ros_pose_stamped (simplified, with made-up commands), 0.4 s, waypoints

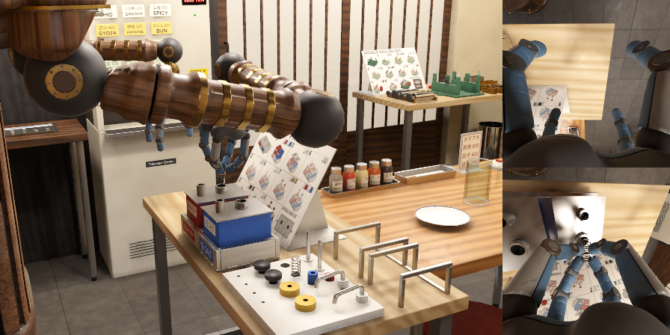R 522 218 194, 0 29 -96, 71 67 21, 18, tips 0 -19 178, 19 0 178, 0 19 179, -19 0 179. L 498 570 194, 1 -1 -100, -70 71 -1, 176, tips 0 98 179, 97 0 179, 0 -98 179, -98 0 179. Base. Camera -26 -1191 639, 39 87 -29, 91 -42 -2
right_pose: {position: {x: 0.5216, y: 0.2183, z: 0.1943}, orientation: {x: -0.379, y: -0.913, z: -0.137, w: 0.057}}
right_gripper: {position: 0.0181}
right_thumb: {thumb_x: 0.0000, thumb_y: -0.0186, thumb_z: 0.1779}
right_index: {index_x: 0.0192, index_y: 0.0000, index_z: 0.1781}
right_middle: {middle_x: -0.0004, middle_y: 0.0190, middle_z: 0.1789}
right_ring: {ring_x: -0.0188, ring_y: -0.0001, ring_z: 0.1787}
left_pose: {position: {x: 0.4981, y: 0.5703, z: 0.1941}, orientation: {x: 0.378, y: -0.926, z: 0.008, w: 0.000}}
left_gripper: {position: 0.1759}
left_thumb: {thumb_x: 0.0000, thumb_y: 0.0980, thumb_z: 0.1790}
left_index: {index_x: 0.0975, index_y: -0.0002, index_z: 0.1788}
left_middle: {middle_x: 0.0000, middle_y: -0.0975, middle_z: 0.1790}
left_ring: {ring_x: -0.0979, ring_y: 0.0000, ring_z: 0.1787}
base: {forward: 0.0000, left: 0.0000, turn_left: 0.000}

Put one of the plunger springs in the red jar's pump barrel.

right_pose: {position: {x: 0.5216, y: 0.2162, z: 0.1858}, orientation: {x: -0.380, y: -0.913, z: -0.136, w: 0.058}}
right_gripper: {position: 0.0027}
right_thumb: {thumb_x: 0.0000, thumb_y: -0.0136, thumb_z: 0.1752}
right_index: {index_x: 0.0132, index_y: -0.0003, index_z: 0.1751}
right_middle: {middle_x: -0.0012, middle_y: 0.0114, middle_z: 0.1754}
right_ring: {ring_x: -0.0116, ring_y: -0.0001, ring_z: 0.1754}
left_pose: {position: {x: 0.4981, y: 0.5706, z: 0.1943}, orientation: {x: 0.378, y: -0.926, z: 0.007, w: 0.000}}
left_gripper: {position: 0.1761}
left_thumb: {thumb_x: 0.0000, thumb_y: 0.0983, thumb_z: 0.1792}
left_index: {index_x: 0.0975, index_y: -0.0001, index_z: 0.1788}
left_middle: {middle_x: 0.0008, middle_y: -0.0984, middle_z: 0.1794}
left_ring: {ring_x: -0.0981, ring_y: 0.0007, ring_z: 0.1786}
base: {forward: -0.0001, left: 0.0004, turn_left: -0.001}
